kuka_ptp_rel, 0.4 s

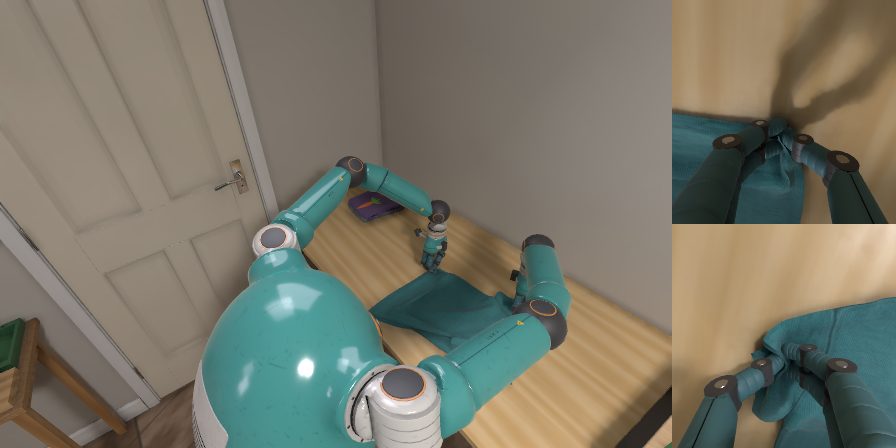R joints 104 28 -79 44 89 -80 -164, 651 -84 778, 1 0 -100, -93 -37 -1, 0, tips 0 -8 145, 12 5 146, -12 5 146. L joints 120 52 -118 80 -67 58 48, 577 200 777, -2 1 -100, 100 9 -1, 0, tips 0 5 145, 12 -5 147, -12 -7 145. Torso joints 405. Base. Camera -89 -435 1654, 36 72 -59, 84 -52 -12

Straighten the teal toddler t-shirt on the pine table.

R: PTP_REL {A1 0.90, A2 3.38, A3 -1.50, A4 5.11, A5 1.63, A6 -0.23, A7 3.77}
L: PTP_REL {A1 0.93, A2 0.76, A3 0.04, A4 1.16, A5 -0.02, A6 0.53, A7 0.43}
